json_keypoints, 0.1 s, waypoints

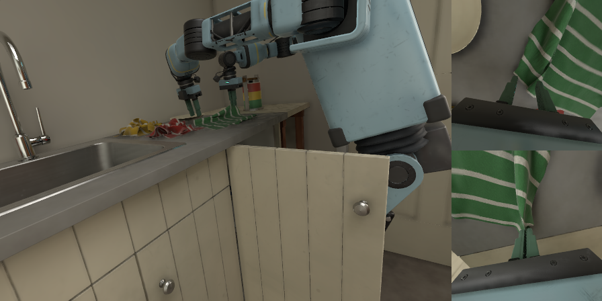R 548 -184 974, 1 -9 -100, 100 -4 1, 3. L 625 27 960, -2 -19 -98, -99 17 -1, 37. Base. Camera -90 838 1064, 56 -79 -26, -83 -55 -12
{"right": {"points": [547.0, -174.1, 1093.7, 536.6, -184.0, 974.1, 559.2, -184.8, 974.3]}, "left": {"points": [627.4, 50.2, 1077.8, 596.4, 31.7, 959.9, 652.8, 21.9, 960.5]}, "base": [0.0, 0.0, 0.000]}

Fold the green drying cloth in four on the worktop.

{"right": {"points": [547.6, -175.2, 1093.9, 538.2, -184.3, 974.2, 558.2, -185.1, 974.3]}, "left": {"points": [633.4, 44.3, 1072.4, 604.2, 24.7, 954.9, 654.3, 14.1, 955.3]}, "base": [-0.4, 0.1, 0.000]}
